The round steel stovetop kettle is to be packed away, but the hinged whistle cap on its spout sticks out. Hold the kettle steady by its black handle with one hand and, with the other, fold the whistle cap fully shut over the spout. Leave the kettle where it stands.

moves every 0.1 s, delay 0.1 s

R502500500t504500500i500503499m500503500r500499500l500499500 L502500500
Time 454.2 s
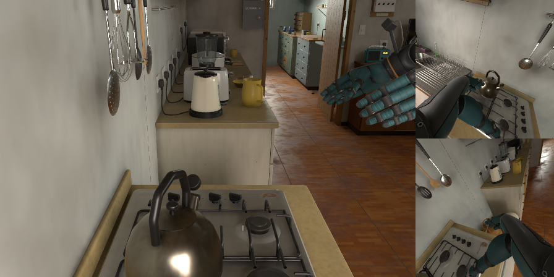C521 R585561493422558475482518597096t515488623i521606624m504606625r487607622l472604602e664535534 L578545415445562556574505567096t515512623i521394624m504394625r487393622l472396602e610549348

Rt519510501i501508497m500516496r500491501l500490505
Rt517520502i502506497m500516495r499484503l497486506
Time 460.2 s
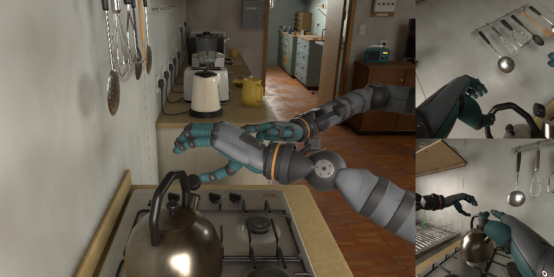C521 R532584437463557427419442495041t551586577i526639603m504645610r491539558l486532566e622567514 L492570403425557532553582477046t515484624i521423626m504423625r488422622l472419609e596582349

Rl500501496 L473523509t500496500i500505500m500505500r500505500l500504500
L476521509t500496500i500505500m500505500r500505500l500504500
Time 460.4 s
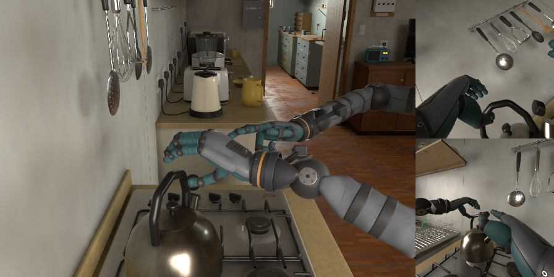C521 R532584437463557427419442495041t551586577i526639603m504645610r491539558l485532565e622567514 L487574405425557532553582477042t515482624i521425626m504425625r488423622l472421609e593583350

Rl500502497 L483514508t500496500i500506500m500505500r500505500l500504500
Rl500502497 L492507505t500496500i500506500m500505500r500505500l500504500
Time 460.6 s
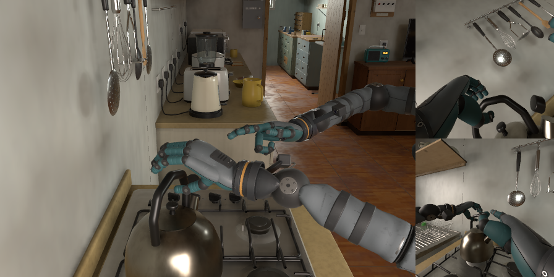C521 R532584437464558427419442495041t551586577i526639603m504645610r491539557l485532564e622567514 L481579407425557532553582477035t515479624i521429626m504429625r488428622l472424609e586586354

Lt500496500i500506500m500505500r500505500l500504500
Rl500502497 Lt500496500i500506500m500505500r500505500l500504500
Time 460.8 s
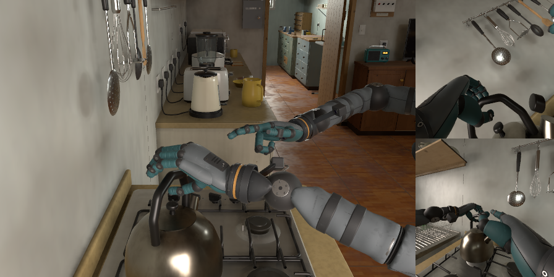C521 R532584437463557427419442495041t551586577i526639603m504645610r491539557l484533563e623567514 L480580408425557532553582477030t515477624i521433626m504432625r488431622l472427609e586586354

Rl500502497 L502499499t500496500i500506500m500505500r500505500l500505500
Rl500502497 Lt500496500i500506500m500505500r500505500l500505500
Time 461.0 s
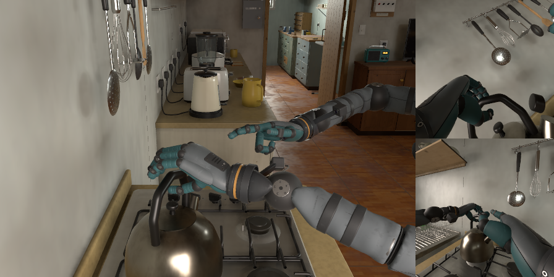C521 R532584437463557427419442495041t551586577i526639603m504645610r491539557l484533562e623567514 L480579408425557532553582477025t515475624i521436626m504434625r488433622l472428609e586587354

Rl500502496 Lt500496500i500506500m500505500r500505500l500505500
Lt500495500i500506500m500505500r500505500l500506500
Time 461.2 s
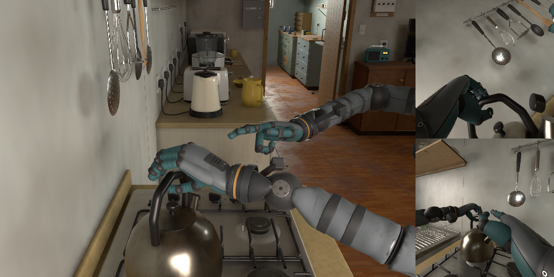C521 R532584437464557427419442495041t551586577i526639603m504645610r491539557l483534561e622567514 L480580407425557532553582477018t516472624i521440626m504438625r488437622l472432610e586586354

Lt499495500i500506500m500505500r500505500l500506500
Rl500502497 Lt499495500i500506500m500505500r500505500l501506500
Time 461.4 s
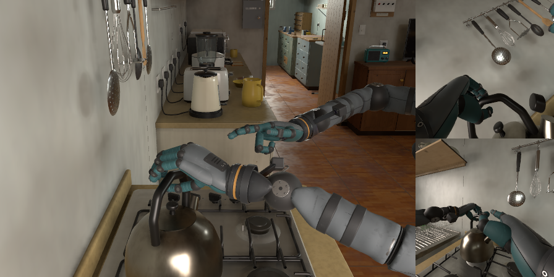C521 R532584437464557427419442495041t551586577i526639603m504645610r491539557l483535560e622567514 L480580407425557532553582477014t516470624i521443626m504440625r488439622l472435610e586586354

Rl500502497 Lt500495500i500506500m500505500r500505500l501506500
Lt500495500m500505500r500505500l500506500
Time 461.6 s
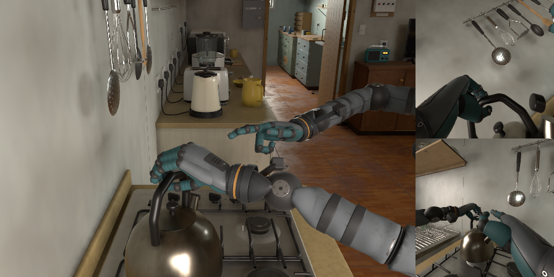C521 R532584437464557427419442495041t551586577i526639603m504645610r491539557l483535559e622567514 L480579407425557532553582477007t515467624i521446626m504444626r488443622l473440610e586586354

Rl500502497 Lt500495500i500502499m500505500r500505500l500506500
Lt500499500i500505499m500501500r500506500l500506500
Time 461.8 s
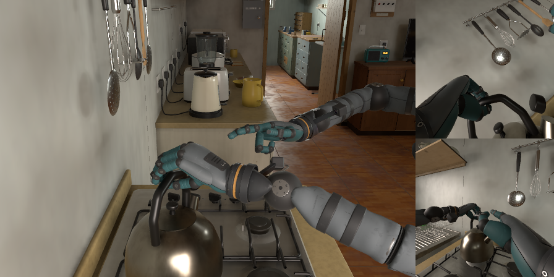C521 R532584437463557427419442495041t551586577i526639603m504645610r491540557l483535559e622567514 L480579408425557532553582477004t515465625i521446627m504447626r488446622l472444610e586586354

L502500500t502485495i499513496m500503498r500507500l500507500
Rl500502497 Lt504472487i498520492m500506496
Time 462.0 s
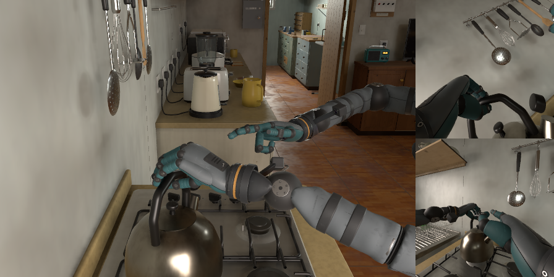C521 R532584437463557427419442495041t551586577i526639603m504645610r491540557l483535559e622567514 L480579407425557532553582477003t515464625i522446627m504448625r487449622l472446610e586586354

L503498500500502500500t505465481i497525488m501508495
L505494500500506500500t505467482r501506497l501503499
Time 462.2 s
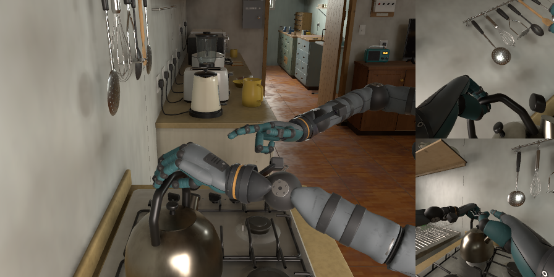C521 R532584437464557427419442495041t551586577i526639603m504645610r491540557l482535559e622567514 L480580408425558533553582477000t515461623i521447626m504451623r487451622l472449610e586586354

Rl499502497 L507491501500507500500i498526488m500505498r501506497l502503499
L508488503501507501500t505467483i498523489
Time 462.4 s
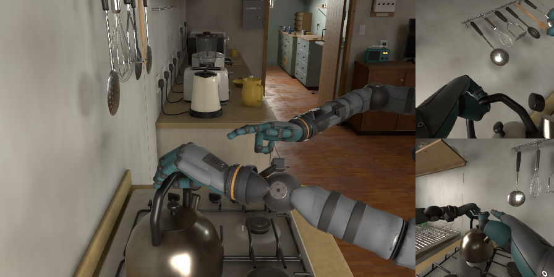C521 R532584437464557427419442495041t551586577i526639603m504645610r491540557l482536558e623567514 L480580407427558536552581474000t515461623i521449626m505453622r488454621l472451610e586582353

L509486505501507501500r501502499
L511488507500508501500
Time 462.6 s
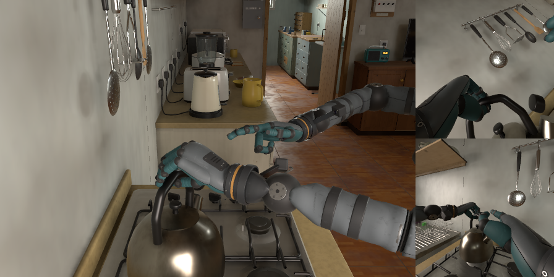C521 R532584437464558427419442495041t551586577i526639603m504645610r490539557l481536557e623567514 L481578408429558540551582472000t514463623i521450626m504455622r488455621l472452609e587575351

Rl499502498 L513489508500509501500
L513493507501509500500
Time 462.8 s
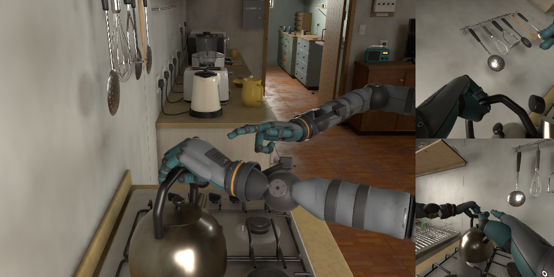C521 R532584437463557427419442495041t551586577i526639603m504645610r491539558l481537556e623567514 L483577410431558544549582468000t514463623i521450626m504455622r488455621l472452609e587567351

L513498506501510500500t506465482i498521490r500501500l500501499
L511503504500510500500
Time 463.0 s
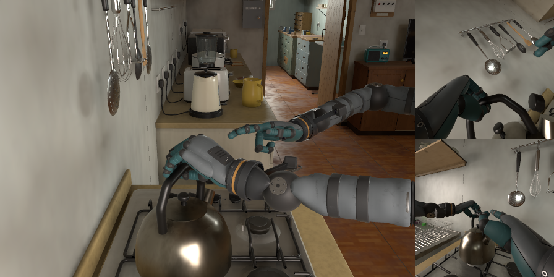C521 R532584437463557427419442495041t551586577i526639603m504645610r491538558l480538555e623567514 L486577412436558551546582465000t514463623i521450626m504455622r488455621l473452609e587558351

L509504503500509500500
L507503502500508500500
